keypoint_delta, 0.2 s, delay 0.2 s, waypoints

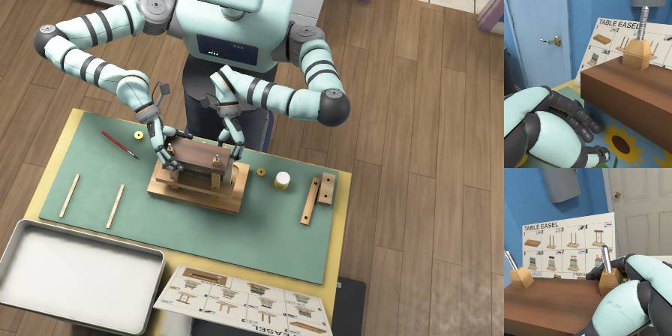R -82 1054 505, 82 54 -19, -23 1 -97, 79, tips 13 -6 105, 20 87 105, 5 85 105. L 17 1112 519, -43 71 -56, -79 0 61, 14, tips 13 -26 105, 20 -53 105, 6 -53 105. Base. Camera 1312, 8 91 40, 100 -9 0

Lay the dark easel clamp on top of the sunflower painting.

R486490502501500507500501498t500499500i500502500m500501500 L501500501495499502503500496t500499499i500500500m500501500 B500500500
